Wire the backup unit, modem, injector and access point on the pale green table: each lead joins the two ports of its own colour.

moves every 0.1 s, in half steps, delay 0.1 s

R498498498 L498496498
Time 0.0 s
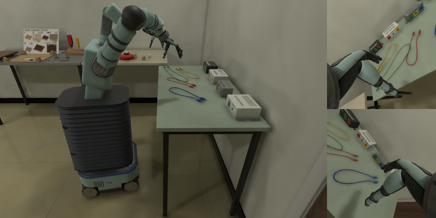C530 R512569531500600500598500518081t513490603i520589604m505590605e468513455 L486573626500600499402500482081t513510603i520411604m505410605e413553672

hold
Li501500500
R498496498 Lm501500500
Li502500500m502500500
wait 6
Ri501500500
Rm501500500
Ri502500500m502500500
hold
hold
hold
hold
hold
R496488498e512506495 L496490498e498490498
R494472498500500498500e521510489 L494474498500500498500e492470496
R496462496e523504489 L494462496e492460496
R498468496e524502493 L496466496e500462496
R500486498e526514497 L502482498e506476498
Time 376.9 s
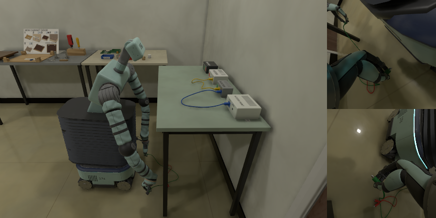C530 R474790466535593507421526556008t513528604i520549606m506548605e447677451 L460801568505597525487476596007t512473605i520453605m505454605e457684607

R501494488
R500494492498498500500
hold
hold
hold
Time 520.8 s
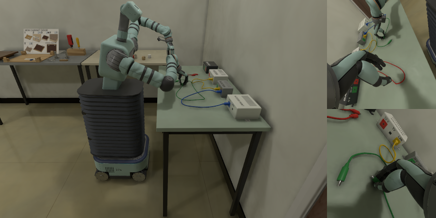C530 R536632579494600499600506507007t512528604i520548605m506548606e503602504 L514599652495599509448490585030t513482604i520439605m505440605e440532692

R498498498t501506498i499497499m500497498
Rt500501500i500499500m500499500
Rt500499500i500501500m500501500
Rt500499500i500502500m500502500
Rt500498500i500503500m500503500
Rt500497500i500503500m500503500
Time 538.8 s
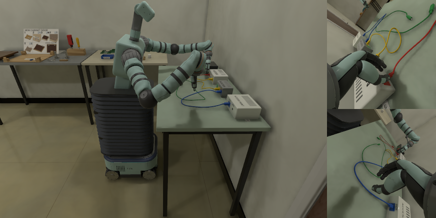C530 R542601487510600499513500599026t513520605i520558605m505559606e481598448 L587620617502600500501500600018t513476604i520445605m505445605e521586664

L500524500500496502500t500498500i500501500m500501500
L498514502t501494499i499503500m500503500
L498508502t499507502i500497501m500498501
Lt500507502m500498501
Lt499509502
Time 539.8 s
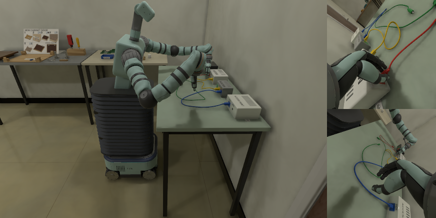C530 R542601487510600499513500599026t513520605i520558605m505559606e481598448 L588626616501600500498500600012t513473605i520449605m505449605e521590662

Lt500499500i500505500m500505500
Li500505500m500500499
Lt501493498i500502499m500503498
Lt501485495i499504498m499506497
Lt502480493i499506497m499509497
Lt501485494i499506497m499507497
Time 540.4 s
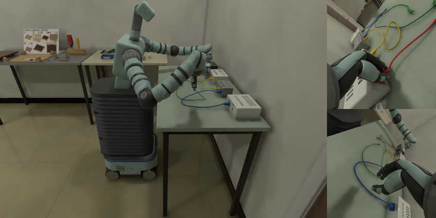C530 R542601487510600499513500599026t513520605i520558605m505559606e481598448 L588626616501600500499500600008t513472605i520452606m506451605e521589662

Lt501486495
Lm500508496
Lt501485495
Li498507498
hold
Lt502480492i498509497m499510495
L498498502t504469484i497515493m498516491
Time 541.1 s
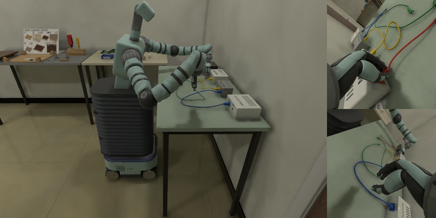C530 R542601487510600499513500599026t513520605i520558605m505559606e481598448 L588626616501600500499500600007t513470604i520452605m506451605e521589662

L500498504t506463478i496519491m498519489
L504498508t506462476i496519490m497520488
L509496510t507460473i495521489m497522487
L509496510t506460472i494521488m498523486
L511498509t506461473i494522488
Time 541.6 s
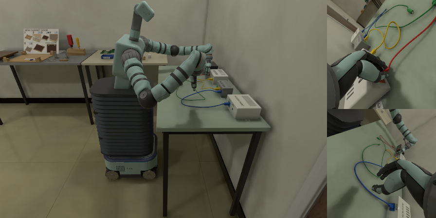C530 R541600487510599499513500599026t513520605i520558605m505559606e481598448 L588626617501600500499500600005t514468604i521452605m506450606e522589661

Lm497524485
hold
hold
L506498508
L504498506t504466479i495520491m497521488
L500498504t503470484i495517493m498518491
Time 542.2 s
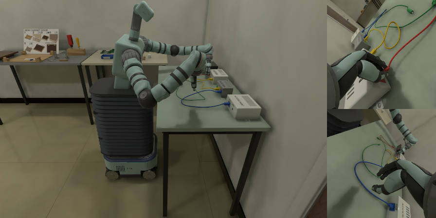C530 R541600487510599499513500599026t513520605i520558605m505559606e481598448 L589626617501600500499500600005t514467603i522451605m507450606e522589660

L496498502t502474487i496515494m498516492
L498498502t503476489i498514494m499515492
L498496502t504478490i499513495m501514493
Lt503479490i499512495m498513493
Lt503479491i498511496m498512494
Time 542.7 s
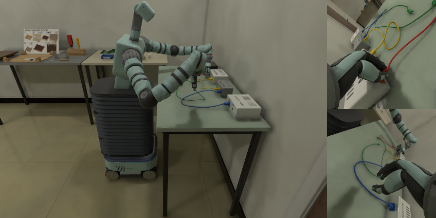C530 R542601487510600499513500599026t513520605i520558605m505559606e481598448 L588626617501600500499500600006t513468604i520451606m507450606e521589662

Lt503480492i498510496
hold
Lt502485494i498507497m498509496
Lt501495498i499502499m500503499
Lt500501500i500499500m501500500
Lt500501500i500499500m501499500
Lt500502500i500498500m501498500
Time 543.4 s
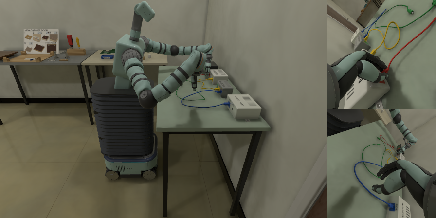C530 R542601487510600499513500599026t513520605i520558605m505559606e481598448 L588626617501600500499500600009t512470604i520450606m507448607e521589662

Lt501502500i500498500
Lt501506500i500495500m500495499
Lt500509500i500492500m499493499
L498498500m499495499
Li500496499
Lt500502500i500499500m499500500
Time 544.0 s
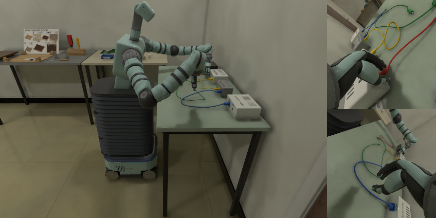C530 R542601487510600499513500599026t513520605i520558605m505559606e481598448 L588626617501600500498500600024t513478604i520442606m506441606e521589662

hold
L496496502
L496488502
L494476500
L484454501
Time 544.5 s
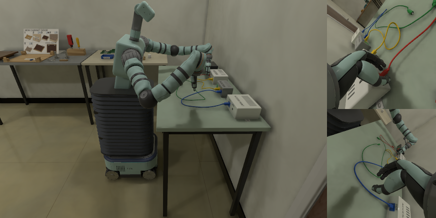C530 R542601487510600499513500599026t513520605i520558605m505559606e481598448 L588625617501600500499500600027t512480604i520441606m505441606e521589663

L474432501
L462422500
L456424500
L464444502
L478466501
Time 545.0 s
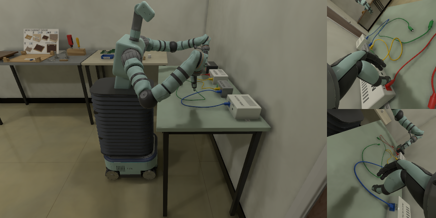C530 R542600487510600499513500599026t513520605i520558605m505559606e481598448 L580607617502600500498500600027t512480604i520441606m505441606e519583670

L490484501
hold
L496496500
hold
L496498504500498500500
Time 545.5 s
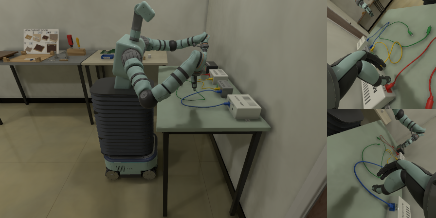C530 R542601487510600499513500599026t513520605i520558605m505559606e481598448 L578604617501600500498500600027t512480604i520441606m505441606e518581672

L497502512500494500500
L495506524500486498500
L490516545500472498500
L488524565500462500500
L486534575500456500500
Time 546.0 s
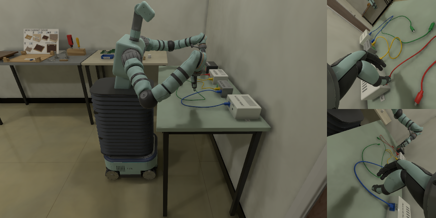C530 R542601487510600499513500599026t513520605i520558605m505559606e481598448 L577607624502600500482500598027t512480604i520441606m505441606e514582678

L488544573500456500500
L491550555500466500500
L494548534500478500500
L495536516
L496520504500498500500
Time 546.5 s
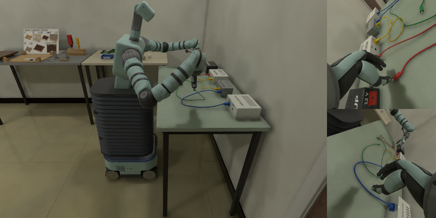C530 R542600487510600499513500599026t513520605i520558605m505559606e481598448 L575620639501600501453500588027t512480604i520441606m505441606e500588690

L498508500
hold
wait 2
L496502498t500499500i500502500m500501500
L494510498t501495499i499504499m500503499
L490520497t500498501i500503500m500503500
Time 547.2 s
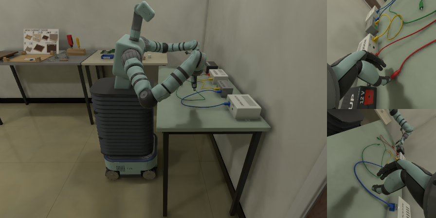C530 R542601487510600499513500599026t513520605i520558605m505559606e481598448 L574623639501600501453500588026t512480604i520441606m505441606e499589690

L486530493t500498500
L488530493500500498500t500495499i500503499m500503499
L492526496t500499500i500501500m500501500
L494520498i500499500
L496514498i500498501m500499501
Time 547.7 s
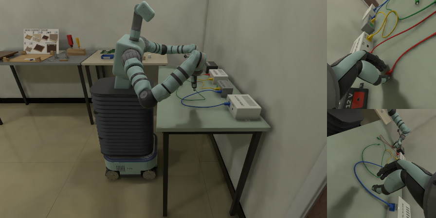C530 R542601487510600499513500599026t513520605i520558605m505559606e481598448 L572630637502600501453500588017t513475604i520446605m505445605e497593690

L498508500i500499500m500499500
L498504500
hold
hold
hold
